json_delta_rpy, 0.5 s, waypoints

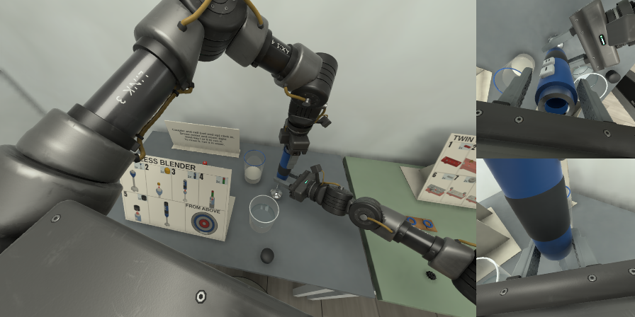R 548 20 151, 37 86 -34, 92 -40 0, 43. L 547 17 270, 0 0 -100, -92 -38 0, 66. Base. Head 22 50. Camera 122 28 727, 59 24 -77, 37 -93 0

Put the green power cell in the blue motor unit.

{"right": {"position": {"x": 0.3, "y": 0.1, "z": -0.1}, "rotation": {"roll": -0.1, "pitch": 0.1, "yaw": -0.1}, "grip": 0.31}, "left": {"position": {"x": 0.5, "y": -0.1, "z": 43.1}, "rotation": {"roll": -0.1, "pitch": 0.0, "yaw": 0.1}}, "head": {"pan": -0.1, "tilt": 0.0}}
